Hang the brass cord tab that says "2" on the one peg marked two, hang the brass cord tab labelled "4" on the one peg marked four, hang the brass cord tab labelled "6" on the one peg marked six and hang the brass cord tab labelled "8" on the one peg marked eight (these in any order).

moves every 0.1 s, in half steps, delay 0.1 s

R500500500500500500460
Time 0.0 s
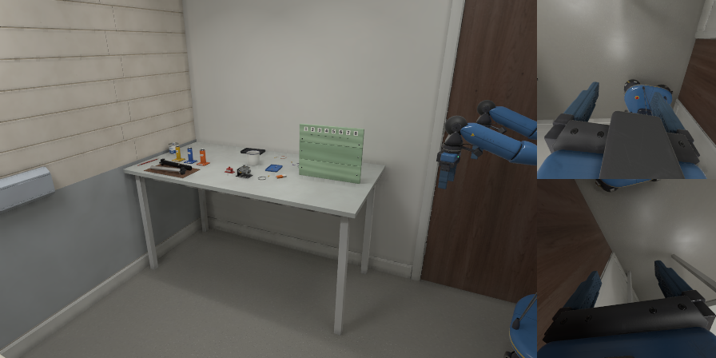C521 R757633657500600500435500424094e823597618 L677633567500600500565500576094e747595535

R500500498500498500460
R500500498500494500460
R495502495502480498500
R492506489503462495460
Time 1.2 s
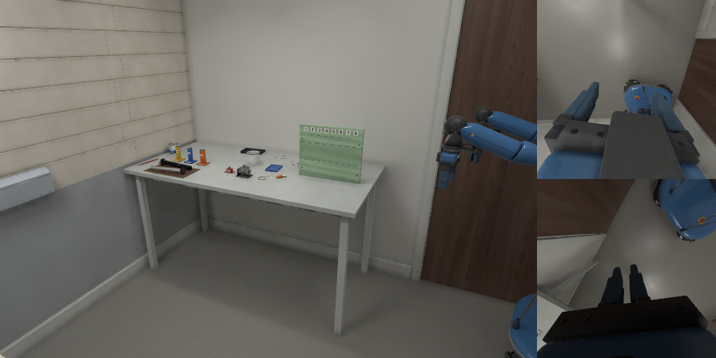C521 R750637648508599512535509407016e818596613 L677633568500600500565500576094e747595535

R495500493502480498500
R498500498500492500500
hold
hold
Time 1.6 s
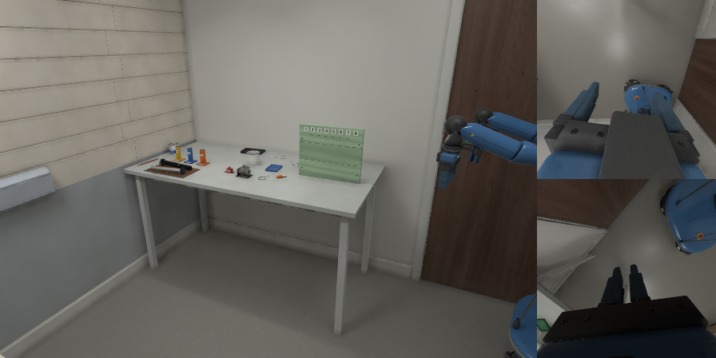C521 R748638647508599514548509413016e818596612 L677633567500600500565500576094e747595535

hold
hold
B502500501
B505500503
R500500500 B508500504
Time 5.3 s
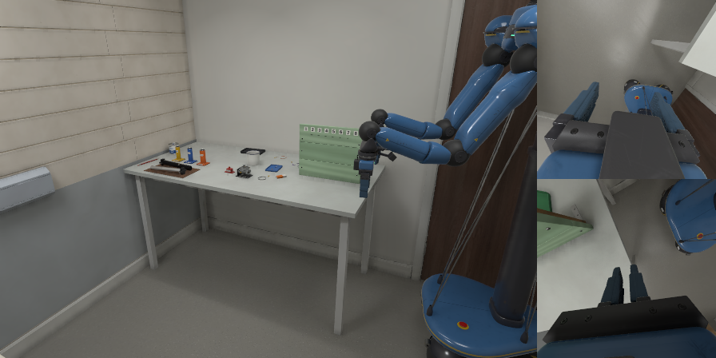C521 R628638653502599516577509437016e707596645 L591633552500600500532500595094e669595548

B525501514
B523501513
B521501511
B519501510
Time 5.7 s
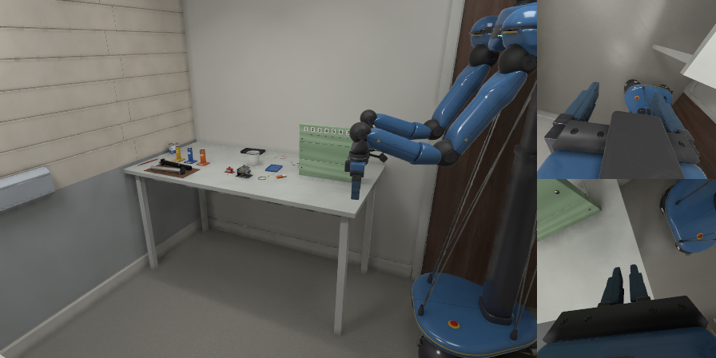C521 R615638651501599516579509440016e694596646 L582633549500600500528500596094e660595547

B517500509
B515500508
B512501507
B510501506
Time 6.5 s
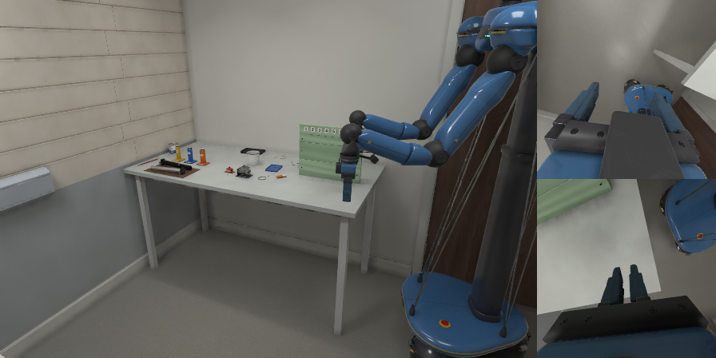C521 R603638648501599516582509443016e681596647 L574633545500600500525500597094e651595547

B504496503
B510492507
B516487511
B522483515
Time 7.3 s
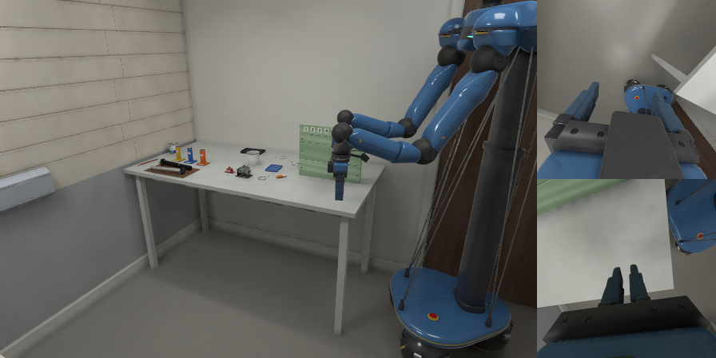C521 R587638654500599516586509449016e667596657 L566633549500600500518500598094e644595555

B530476521
B528478519
B524481517
B520485514
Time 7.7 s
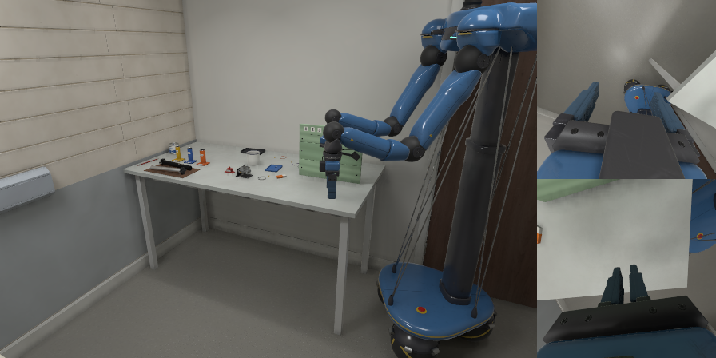C521 R574638658499599516589509454016e653596666 L559633552500600500512500599094e636595563

B514488510
B508493506
hold
hold
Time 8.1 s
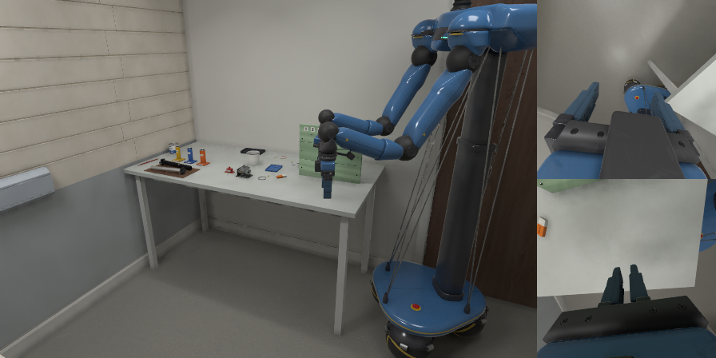C521 R568638659498599516590508457016e645596671 L556633553500600500509500600094e632595567

hold
hold
hold
hold
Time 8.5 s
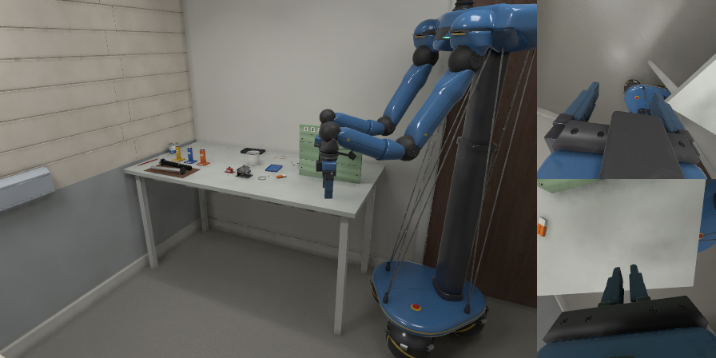C521 R569637659498599516590509457016e645596670 L556633552500600500509500600094e632595567

hold
hold
hold
R497496505
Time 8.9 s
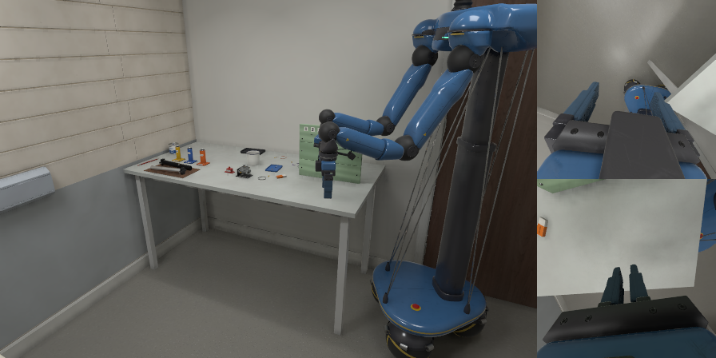C521 R568638659498599516590509457016e645596671 L556633553500600500509500600094e632595567

R488494514502498498500
R468488531505494493500
R451480550507492493500
R436472572505488491500
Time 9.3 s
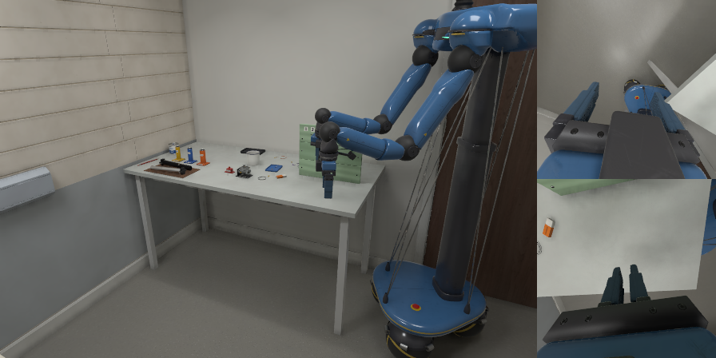C521 R564635664501598518591507460016e641594671 L556633553500600500509500600094e632595567

R426466588505484491500
R425464596503482495500
R430466599500482498500
R435466605496482501500
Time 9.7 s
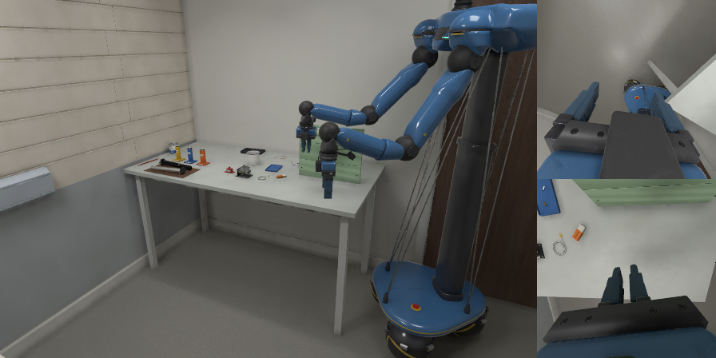C521 R548629684504598521596503471016e627583676 L556633553500600500509500600094e632595567

R439466608496482503500
R446470611497482505500
R454470614495482507500
R467474618493484507500
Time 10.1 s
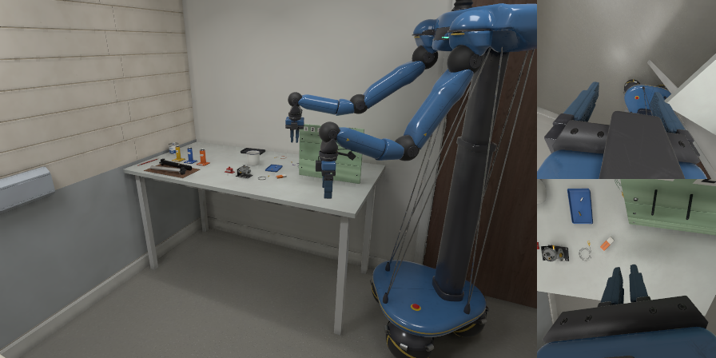C521 R535622708500598518599503484016e616571688 L556633553500600500509500600094e632595567

R482478622491484505500
R500484623489482506500
R516490621489484506500
R537502614486484504500
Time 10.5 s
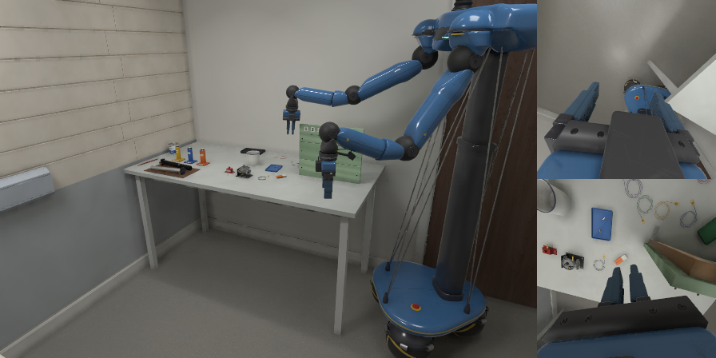C521 R533618735494599510600506497016e613562704 L556633553500600500509500600094e632595567

R556512605484484502500
R577528586484484498500
R594540563483484496500
R605554537483484494500
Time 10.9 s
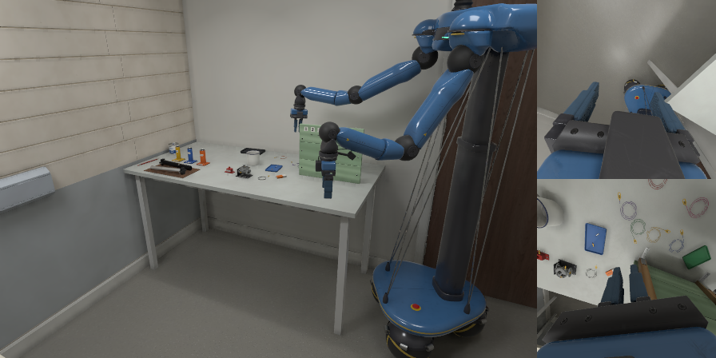C521 R547622756493600497599507508016e619564718 L556633553500600500509500600094e632595567

R610562516485486492500
R607570498487486492500
R603576489489484492500
R596584480491484493500
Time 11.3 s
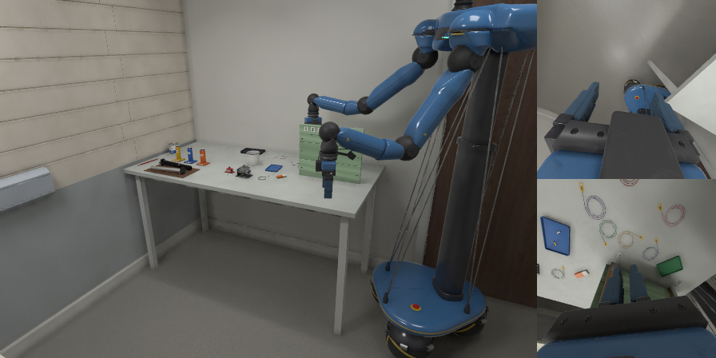C521 R571637759499599485598504519016e634579721 L556633553500600500509500600094e632595567

R587590475495486495500
R573592475499486496500
R559586475504486499500
R542566482508490501500
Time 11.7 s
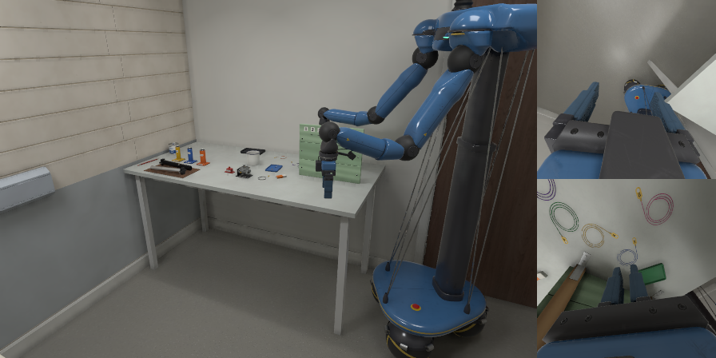C521 R588656754504598482595501530016e647591715 L556633553500600500509500600094e632595567

R525544490508494501500
R509522495
R504508497
hold
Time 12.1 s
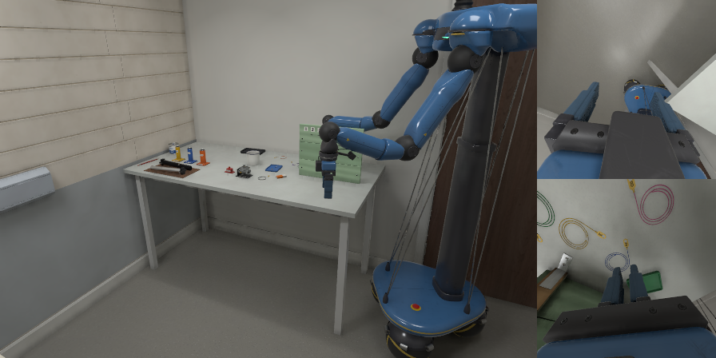C521 R593665751504599487594501534016e653596710 L556633553500600500509500600094e632595567

hold
hold
R500504502
R503512504
R503522508
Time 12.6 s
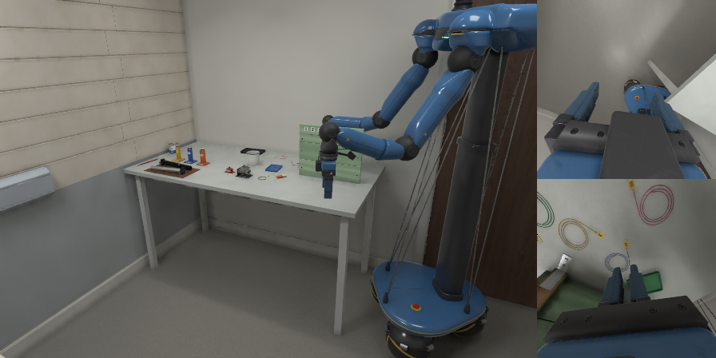C521 R593665752504599487594500534016e653596710 L556633553500600500509500600094e632595567

R503532510
R503536508
R505536505
R502536502502498500500
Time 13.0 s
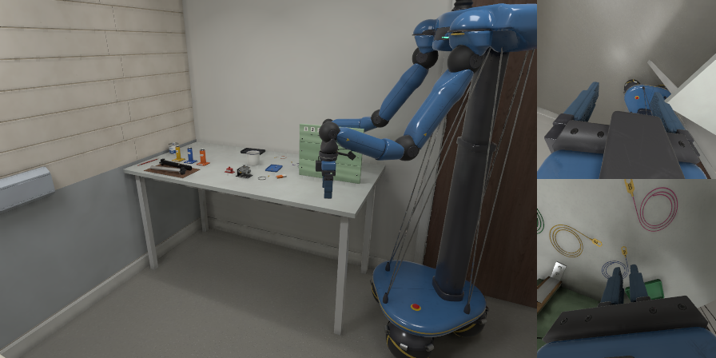C521 R594672753505599487594500534016e652595712 L556633553500600500509500600094e632595567

R500532500
R500524500500500500500
R500518500
R500510502
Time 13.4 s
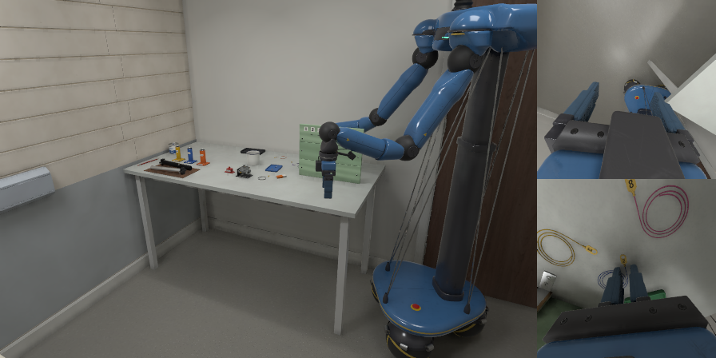C521 R594679754505599487594500535016e649593714 L556633553500600500509500600094e632595567

R500506500
R500506500500500500484
hold
hold
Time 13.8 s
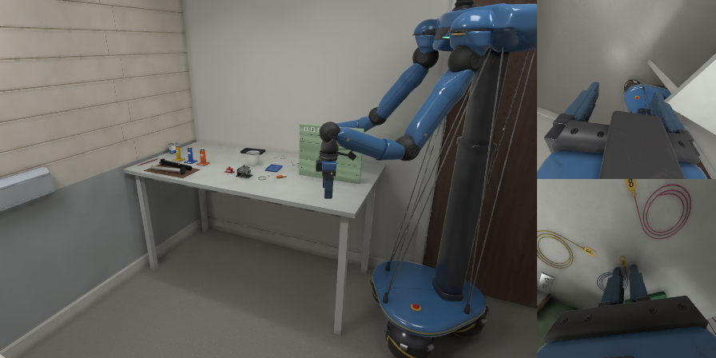C521 R594680754505599487594500535016e649592715 L556633552500600500509500600094e632595567

hold
hold
hold
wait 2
R500500500499502496500
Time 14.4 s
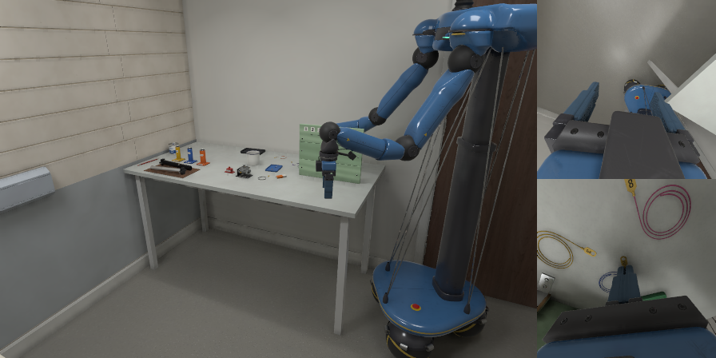C521 R594680754505599487594500535002e649592714 L556633553500600500509500600094e632595567

R500488502499506492500
R497458507502512486500
R492426515506516483500
R480400525512514484500
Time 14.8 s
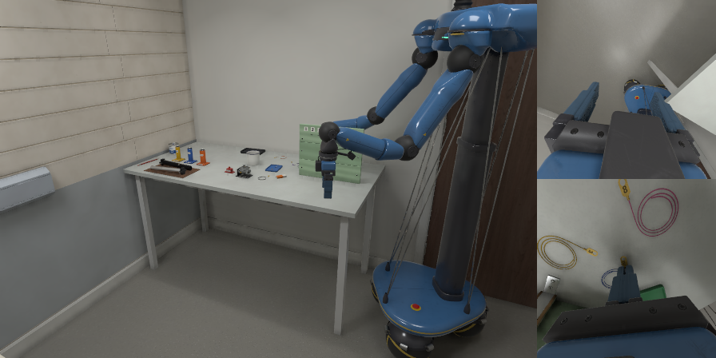C521 R594674755512599488596492529002e647591715 L556633553500600500509500600094e632595567

R467388535516512487500
R459382538521510495500
R455382537524506500500
R454380533527504502500
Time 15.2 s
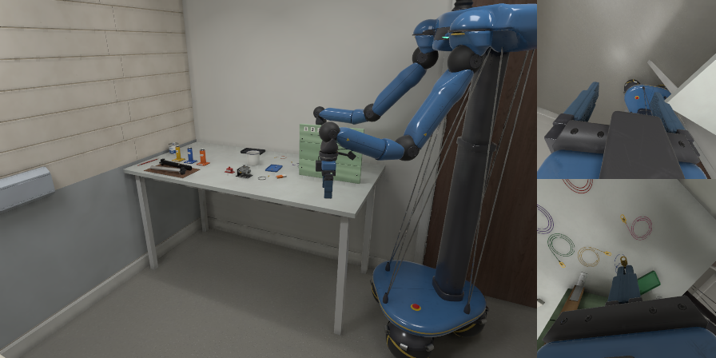C521 R586649762517599500597483518002e642588716 L556633553500600500509500600094e632595567

R455378527527504502500
R458376518527502504500
R460374516527502508500
R459374512530502510500
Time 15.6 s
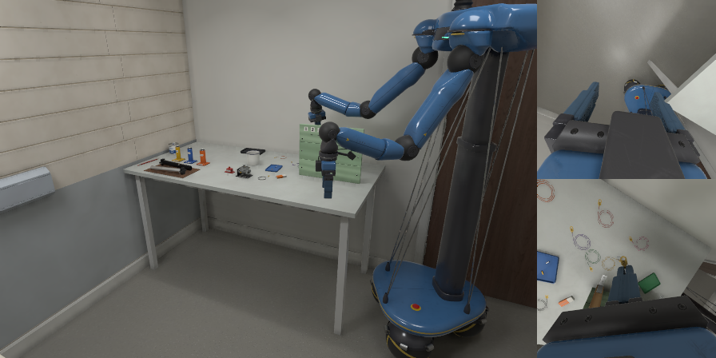C521 R577622768514597520598483512002e636583715 L556633553500600500509500600094e632595567

R459374510529502508500
R457374510530500510500
R455374511530500512500
R453374509532502513500
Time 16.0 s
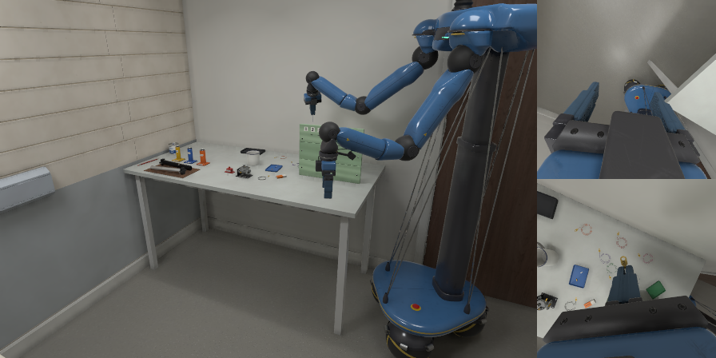C521 R567594770507591541599489508002e628577714 L556633553500600500509500600094e632595567

R447378508535500515500
R428390507537498519500
R410410505538494523500
R389446498538490523500
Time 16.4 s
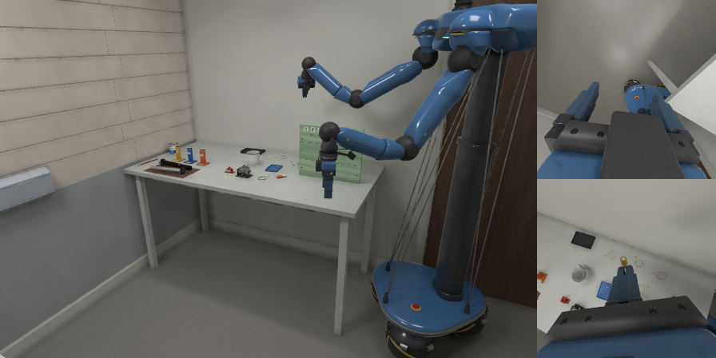C521 R553568772496577564600500507002e619568711 L556633553500600500509500600094e632595567

R373484491538488525500
R375512478534486525500
R391526472530486522500
R421528473523486517500
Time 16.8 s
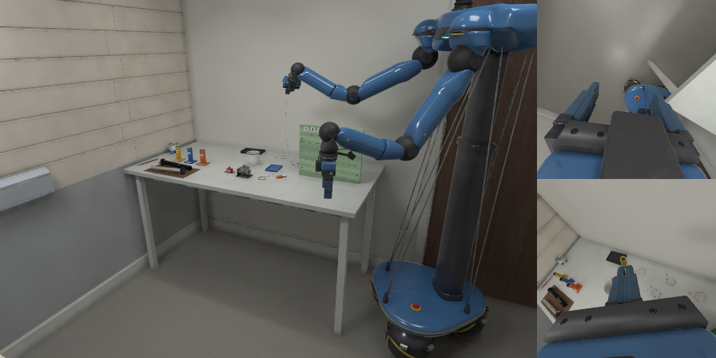C521 R527565769478555581598514517002e612562704 L556633553500600500509500600094e632595567

R450520479514488512500
R476512489
R493506497502498502500
hold
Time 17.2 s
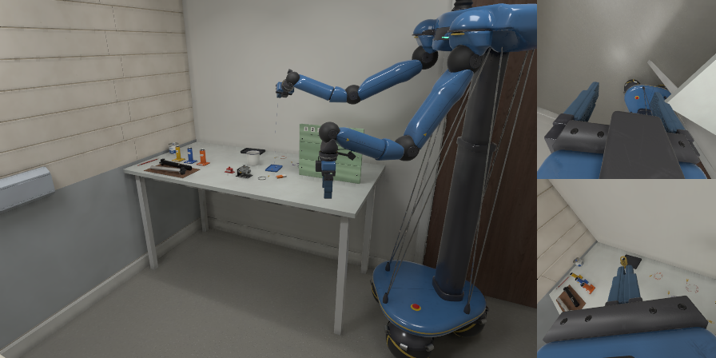C521 R517569766470546584595519524002e611561700 L556633553500600500509500600094e632595567

hold
hold
hold
B499505500
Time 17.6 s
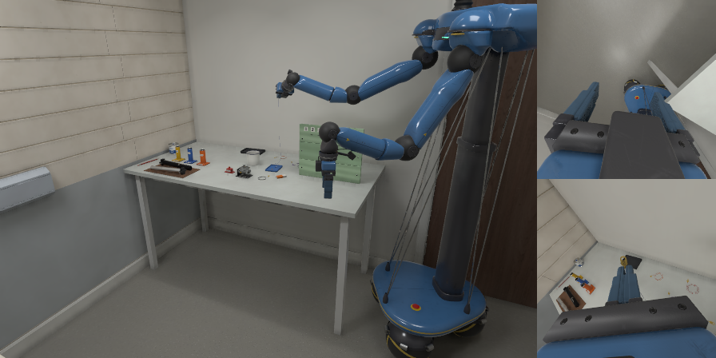C521 R517569766470545584595518525002e611561700 L556633553500600500509500600094e632595567

B497515500
B495525499
B494533499
B493541500
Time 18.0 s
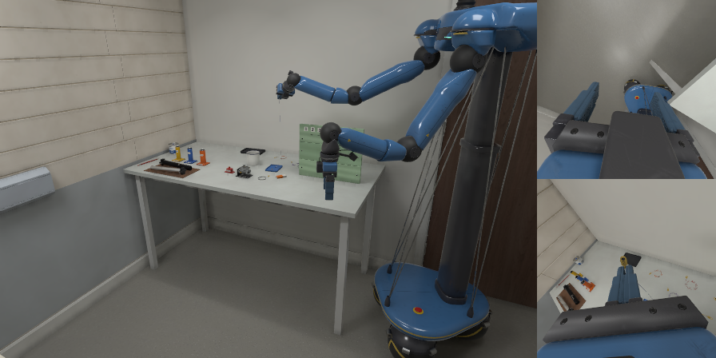C521 R518570760470546584595518524002e612561694 L557633546500600499509501600094e633595561

B491547500
B490551500
B490552499
B490552499
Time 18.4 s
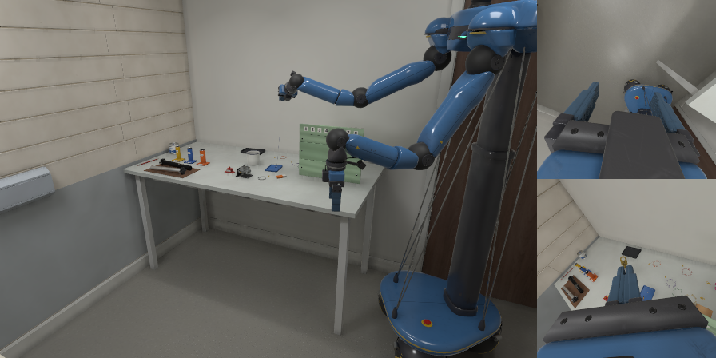C521 R520569736470545584595518524002e614561673 L559633523500600500509500600094e635595540

B491549499
B492545500
B493538500
B494531500
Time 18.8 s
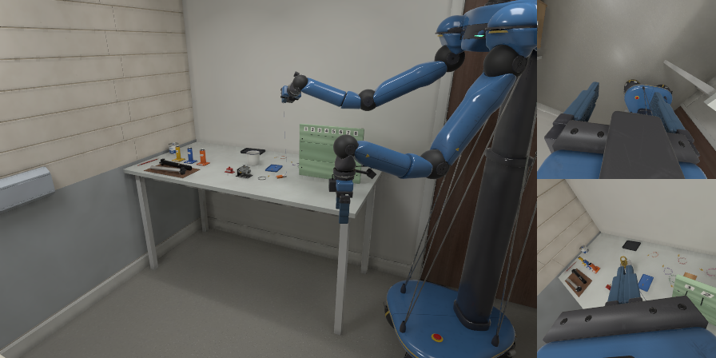C521 R522569715470545584595518524002e616561651 L561633502500600500509500600094e637595518

B496522500
B498511500
B501503500
B505501500
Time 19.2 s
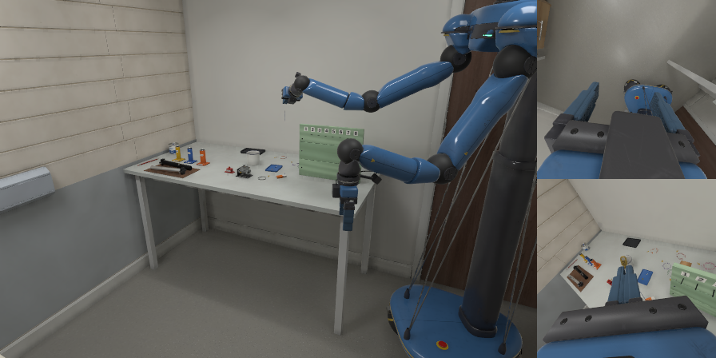C521 R523569706470545584595518524002e617561641 L562633494500600501509499600094e638595508

B511504500
B517506500
B521508500
B524510500
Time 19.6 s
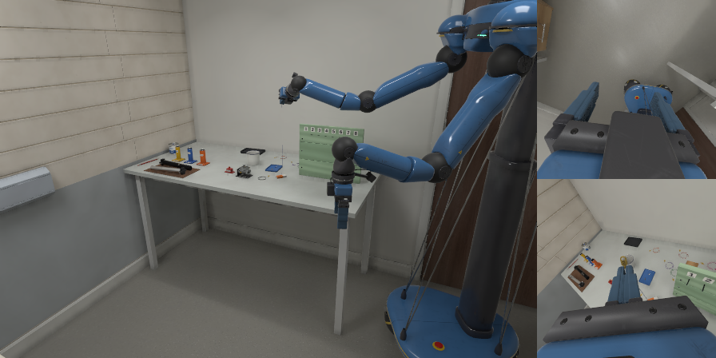C521 R518569707470546584595519524002e612561640 L556633494500600500509500600094e633595507

B527511500
B528510500
B527510499
B526509499
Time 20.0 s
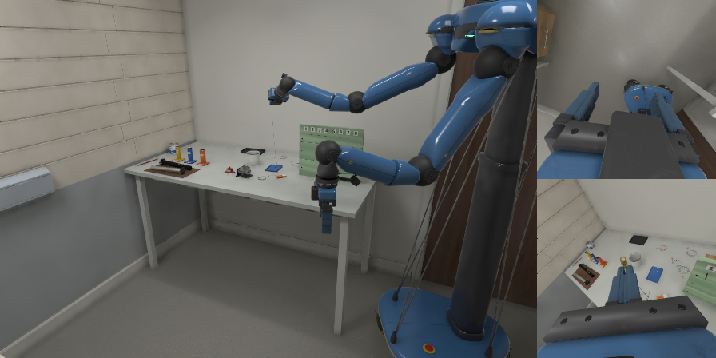C521 R505569703470545584595518524002e600561637 L543633490500600500509500600094e621595504

B523508500
B519507501
B514506500
B508503500
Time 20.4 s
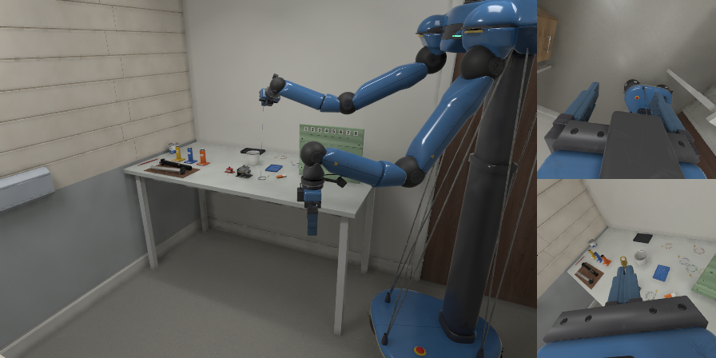C521 R495570700470545584595518524002e590561634 L533633487500600500509500600094e611595501

hold
hold
hold
hold
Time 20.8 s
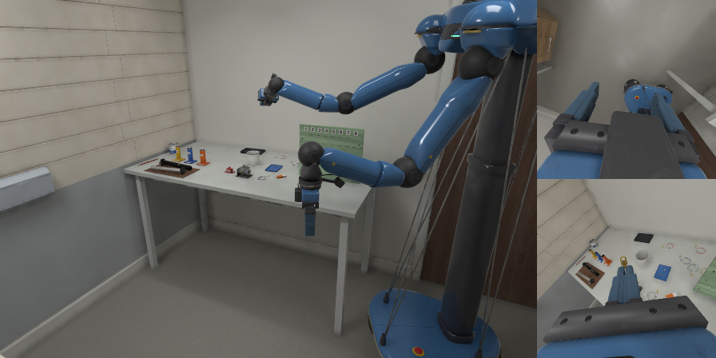C521 R494569700470545584595518524002e588561633 L532633487500600500509500600094e608595500

hold
hold
hold
hold
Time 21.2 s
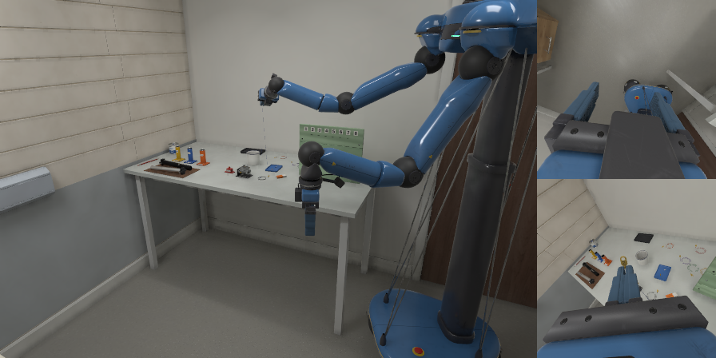C521 R494569700470545584595518524002e588561634 L532633487500600500509500600094e609595501

hold
hold
R506502501500502500500
R516508502502506498500
